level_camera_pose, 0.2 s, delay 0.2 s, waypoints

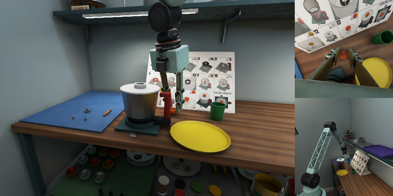R 116 219 597, 18 97 19, 72 0 -69, 37. Camera 266, 0 30 95, 100 -1 0
R529555399518597519572500431037

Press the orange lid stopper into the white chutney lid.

R524540394518597519572500431030
